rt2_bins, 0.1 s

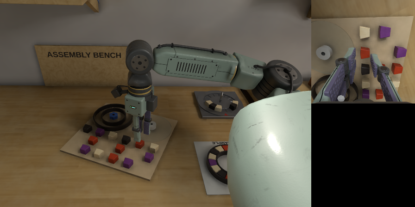R 581 271 65, 0 0 -100, -91 41 0, 29. Base. Camera 44 261 543, 82 -5 -57, -4 -100 3

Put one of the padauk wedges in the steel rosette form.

0 128 129 128 128 128 128 193 128 128 128
